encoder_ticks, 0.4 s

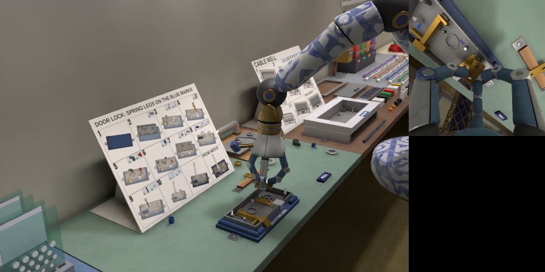R joints -58 45 -33 98 36 46 88, 468 292 876, 1 6 -100, 16 -99 -6, 20, tips 0 -25 133, 14 8 132, -11 8 132. Torso joints 549. Base. Camera 143 1299 1426, 42 -83 -36, -90 -44 -2
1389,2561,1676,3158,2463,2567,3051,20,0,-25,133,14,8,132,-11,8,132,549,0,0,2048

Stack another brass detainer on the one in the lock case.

1344,2587,1645,3160,2512,2562,3241,6,0,-19,130,16,6,132,-12,3,130,549,0,0,2048
